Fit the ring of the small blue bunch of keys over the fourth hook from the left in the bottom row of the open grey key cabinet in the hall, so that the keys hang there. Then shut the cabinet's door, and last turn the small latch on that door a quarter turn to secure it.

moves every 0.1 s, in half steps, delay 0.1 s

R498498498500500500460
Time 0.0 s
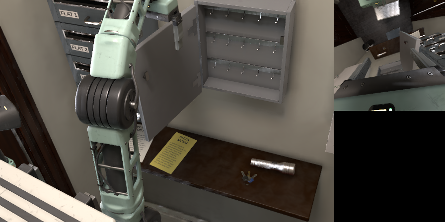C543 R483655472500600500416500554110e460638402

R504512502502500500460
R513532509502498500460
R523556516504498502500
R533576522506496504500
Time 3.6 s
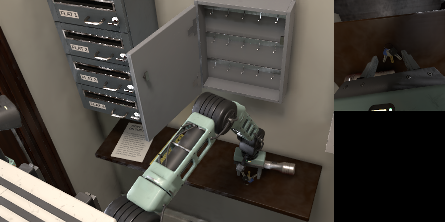C543 R547840502499600500405499531066e514712463

hold
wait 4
R496496500
hold
hold
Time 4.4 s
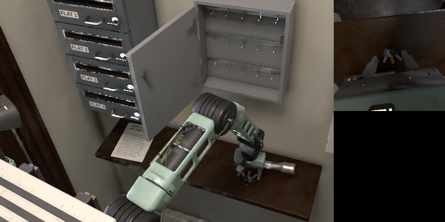C543 R547840502499600500405499531066e514712463

R498496498
hold
hold
R498502498
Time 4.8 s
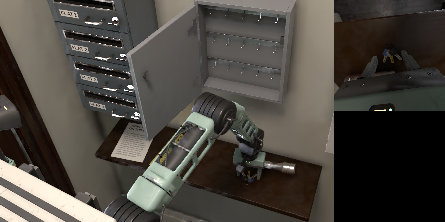C543 R547840502499600500405499531066e514712463

R496506498
R496508498
R496508500
R498510500
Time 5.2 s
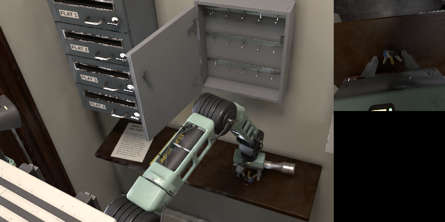C543 R547841501499600500405499531066e514713463

R498510498
R498510498
R496510498
R496508500
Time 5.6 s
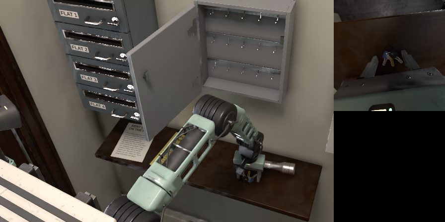C543 R547844501499600500405499531066e515715463

R498506500
R498506500
R498508498
R498498500
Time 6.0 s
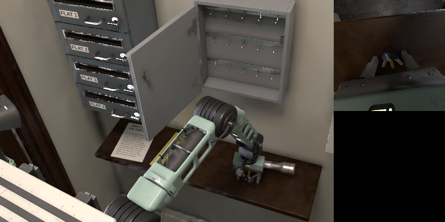C543 R547845501499600500405499531066e515717464

hold
hold
R498498498
hold
hold
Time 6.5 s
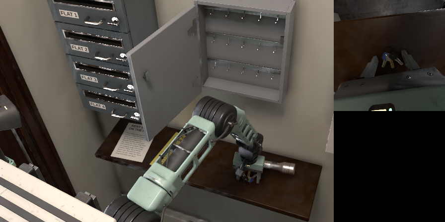C543 R547845501499600500405499531066e515717464

R498500498500502500481
hold
hold
hold
hold
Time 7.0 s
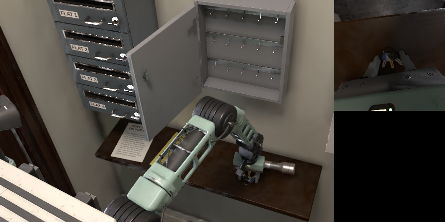C543 R547846501500600500405500532050e515717464

hold
R496500498500500502497
hold
R496500498500500500497
R496500500500500500497
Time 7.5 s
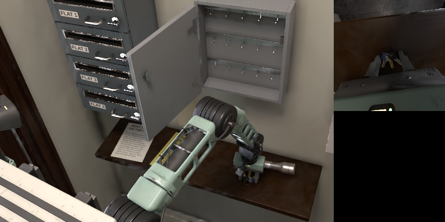C543 R547846501500600500405500531050e515717464

R496500500500500502497
hold
hold
R498486500502498500500
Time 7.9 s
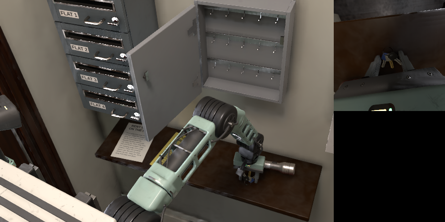C543 R547845501499600500405499531050e515717464

R500468500502494498500
R508444501505484492497
R512434501507472488497
R516430503509462485497
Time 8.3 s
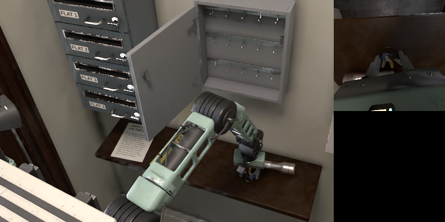C543 R548838502502600502403502524050e514711463

R520432503509454483497
R520436505509450479497
R518442503509450479497
R516446503510448477500
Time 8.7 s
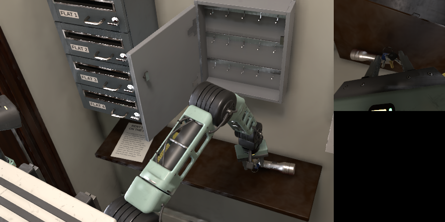C543 R552825503513598512401514491050e513698458

R518448503510450477497
R514450505510450477500
R514452505510450475500
R512452505510450475497
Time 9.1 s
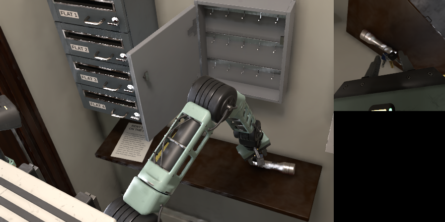C543 R556814504524593527417534455050e513687451

R512452503510450473500
R510450501508452472500
R508450503508452470500
R506446504508452470500
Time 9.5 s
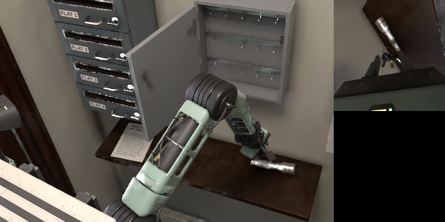C543 R559804505529586542446551433050e512680447

R504446502508454468500
R504442500508456466500
R500440502510458465500
R498436500508460462500
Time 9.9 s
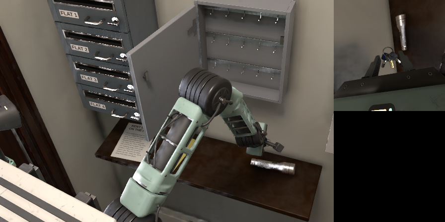C543 R560793505532576557483564425050e507674445

R496434502509460460500e470472498
R494432504509462458500e470474496
R492430503507466456500e468476498
R489428507507468454500
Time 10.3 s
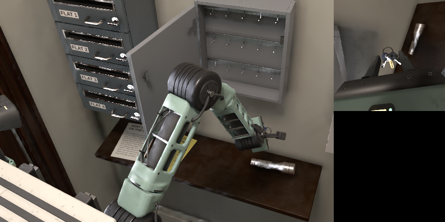C543 R559781506535564569518567429050e502670445

R489428509507470452500
R489428513507474450500
R487428519505476448500
R486428523504478446497
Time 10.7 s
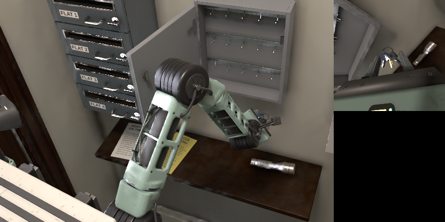C543 R557766508539548579554558439050e495665445

R486428525504480446497
R486432529504482446497
R486434533501484448497
R488440535501486450497
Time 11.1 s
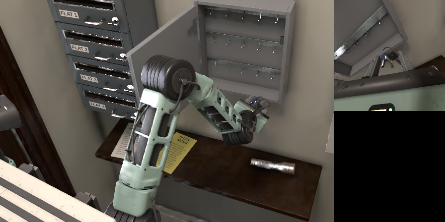C543 R555751515542529586582529450050e485663448

R490448533501490456497
R492460528500492464497
R493468522502494472497
R495476516501496480500
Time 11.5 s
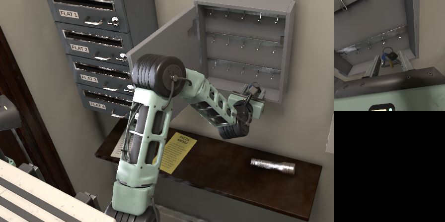C543 R554742521542517589590506456050e481663451

R495484510501498486500
R496490504
hold
hold
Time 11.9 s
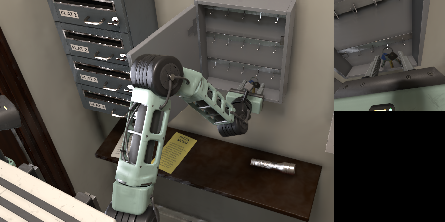C543 R553740523542514589590501457050e480664452

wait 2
R496498498500500500497
R496498498500500500497
R496498498500500500497
R498498498500500500497
R498498498500500500497
R498498498500500500497
R498498498500500500497
R498498498500500498497
R498496500500500498497
R496496500500500500497
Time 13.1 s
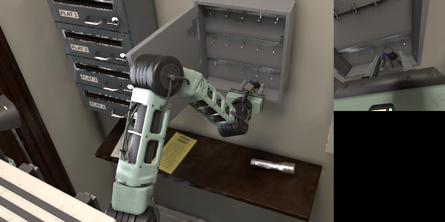C543 R553740523543514589590500457050e480664452

R496496498500500500497
R496498498500500500497
R498498500500500500497
R501502508500500500497
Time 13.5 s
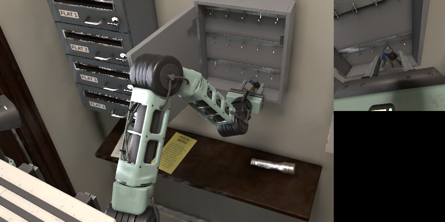C543 R553740523543514589590500457050e480664452

R505508514500500500497
R507510522500500500497
R506506524500500500497
R507504522500500500497
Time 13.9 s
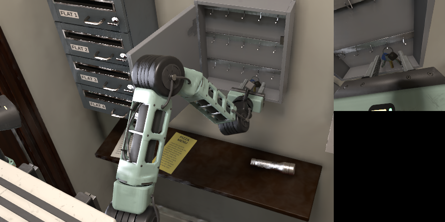C543 R555742527542514589590500457050e481667454

R507502518500500500497
R505502514500500500497
R503502512500500500497
R503504510502500500497
